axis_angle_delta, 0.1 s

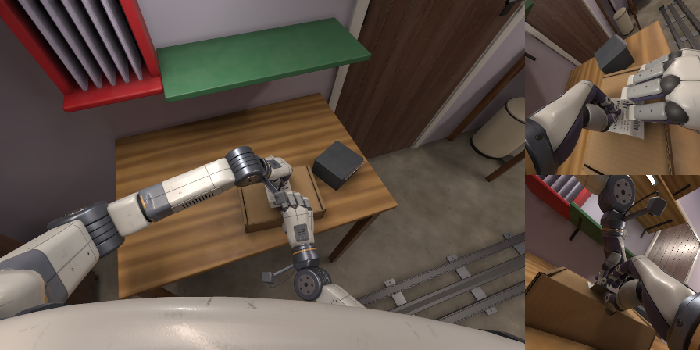R 447 -35 90, 83 24 -50, 49 10 87, 15, tips 15 31 124, 21 61 125, 4 61 125, -12 62 121, -27 64 109. L 502 -22 79, 1 -1 -100, -71 70 -1, 0, tips 12 -43 122, 23 -48 125, 3 -52 125, -13 -51 122, -27 -53 109. Base. Head 3 57. Camera 120 4 732, 54 3 -84, 6 -100 0

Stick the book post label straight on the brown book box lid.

right position: 0.0 0.0 0.0; gripper: 1.4; thumb: 0.0 0.1 0.0; index: 0.0 0.0 0.0; middle: 0.0 0.0 0.0; ring: 0.0 0.0 0.0; little: 0.0 0.1 0.0
left position: 0.0 0.0 -0.1; thumb: 0.1 -0.1 0.0; index: 0.1 -0.4 0.2; middle: -0.1 -0.1 0.1; ring: 0.0 0.0 0.0; little: 0.0 0.0 0.0
base: 0.0 0.0 0.0
